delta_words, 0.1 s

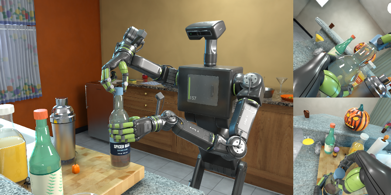R -101 164 915, 17 94 -30, -88 0 -48, 23, tips 16 27 124, 23 66 125, 6 64 124, -10 43 56, -22 42 51. L -119 298 914, -100 5 4, 5 5 100, 49, tips 22 -15 123, 23 -81 124, 5 -78 126, -12 -81 122, -25 -91 108. Camera 513, 0 21 98, 100 0 0

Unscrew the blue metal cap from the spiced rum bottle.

R left 1 up 1 near 2 ccw 15 close 15t504522493i498488496m500494498r500500500l501499501 L down 18 near 1 tipaway 2 tipright 1 close 15t498458487i498523497m499515496r500506500l498505502
